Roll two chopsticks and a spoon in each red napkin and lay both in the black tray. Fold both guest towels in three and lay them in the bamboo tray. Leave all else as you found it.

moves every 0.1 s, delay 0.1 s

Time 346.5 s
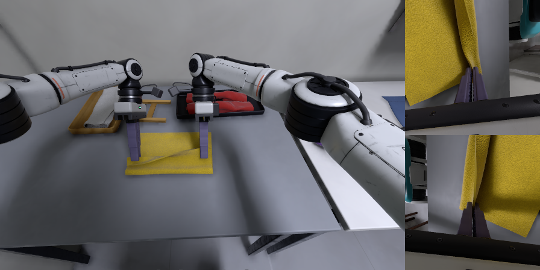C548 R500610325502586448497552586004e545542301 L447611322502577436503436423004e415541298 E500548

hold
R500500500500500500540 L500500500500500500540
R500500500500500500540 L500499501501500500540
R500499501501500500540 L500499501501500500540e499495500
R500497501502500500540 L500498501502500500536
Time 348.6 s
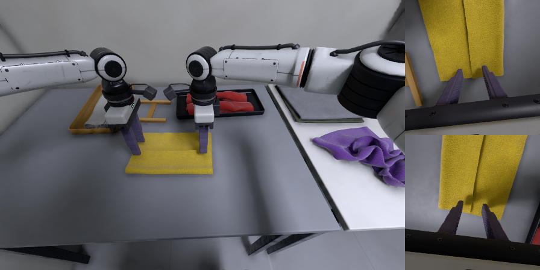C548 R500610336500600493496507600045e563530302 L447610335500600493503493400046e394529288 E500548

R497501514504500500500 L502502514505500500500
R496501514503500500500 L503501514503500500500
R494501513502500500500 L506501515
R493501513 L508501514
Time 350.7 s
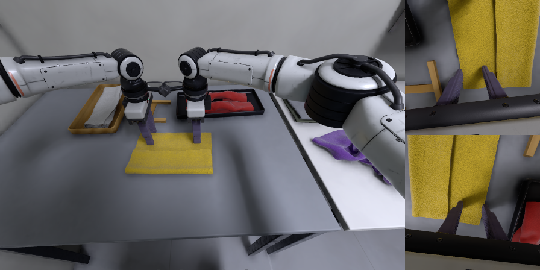C548 R494614349500600499496501600045e551535302 L453614348500600500503500400046e403532293 E500548

R500505500e500499500 L500505500
R500503500 L500503500
R500502500 L500503500
hold
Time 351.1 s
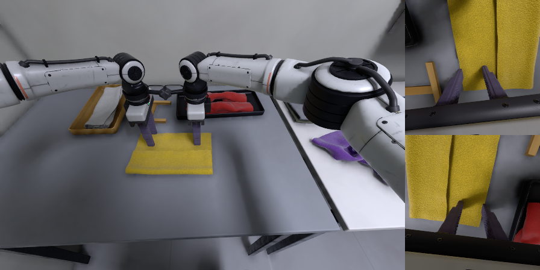C548 R494616350500600500496500600045e551536302 L453616349500600501503501400046e404533294 E500548

R500502500
hold
hold
R500502500500500500497 L500502500500500500497
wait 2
L500503500500500500497
R500502500500500500497
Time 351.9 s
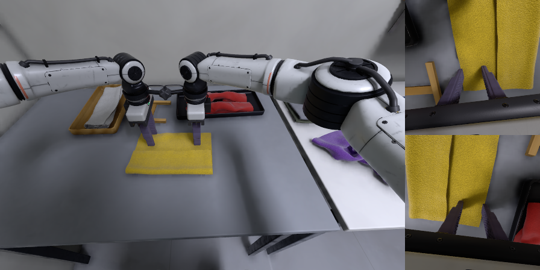C548 R494616349500600500496500600042e551536302 L453616349500600501503501400043e404533294 E500548

L500502500500500500497
R500502501500500500497
L500503500500500500497
hold
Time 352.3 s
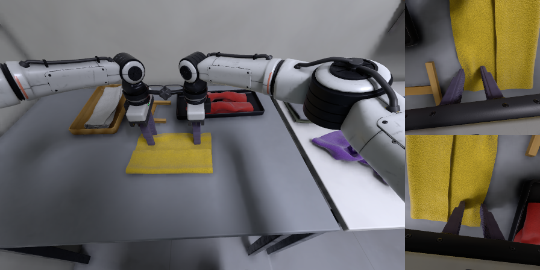C548 R494616349500600500496500600036e551536302 L453616349500600501503501400035e404533294 E500548

hold
R500502500500500500497 L499502500500500500497
hold
R500502500500500500497 L500503501500500500497
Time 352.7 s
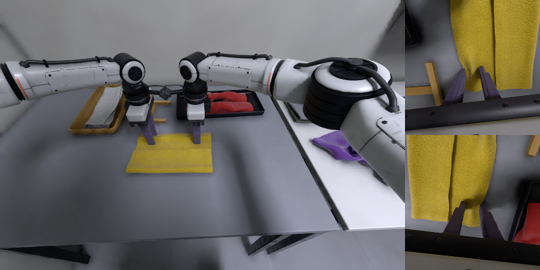C548 R494616349500600500496500600034e551536302 L453616348500600501503501400032e404533294 E500548

hold
R500502501500500500497 L500502500500500500497
hold
hold
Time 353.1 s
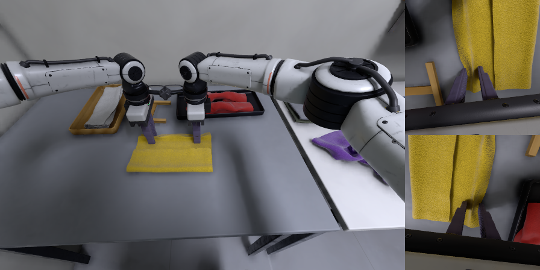C548 R494616349500600500496500600028e551536302 L453616349500600501503501400026e404533294 E500548

R500502500500500500497 L499503500500500500497
hold
R501502501500500500497 L499502500500500500497
hold
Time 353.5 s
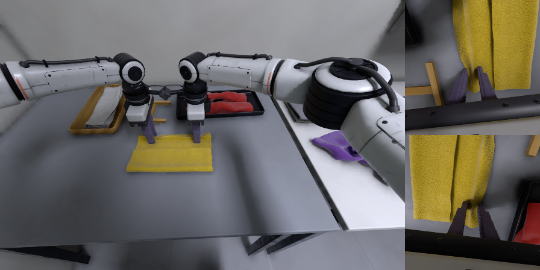C548 R494616349500600500496500600025e551536302 L453616349500600501503501400023e404533294 E500548

R500502500500500500497 L500503500500500500497
hold
hold
R500502501500500500497 L499502500499500500497
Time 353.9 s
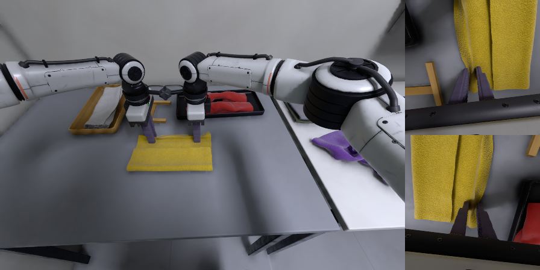C548 R494616349500600500496500600019e551536302 L453616349500600501503501400018e404533294 E500548

hold
R500502500500500500497 L500503501500500500497
hold
R500502500500500500497 L500502500500500500497
